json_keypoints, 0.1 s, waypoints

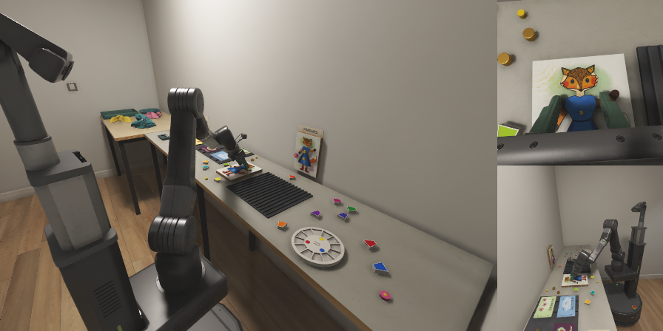R 624 259 837, 50 -7 -86, -13 -99 0, 55. Base. Camera -177 -565 1342, 65 64 -40, 70 -72 -1
{"arm": {"points": [564.0, 267.4, 941.1, 628.9, 296.2, 837.3, 618.9, 222.3, 837.4]}, "base": [0.0, 0.0, 0.000]}

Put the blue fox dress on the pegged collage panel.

{"arm": {"points": [564.3, 266.6, 940.9, 628.8, 296.0, 837.1, 619.4, 221.9, 837.2]}, "base": [0.5, -0.1, 0.000]}
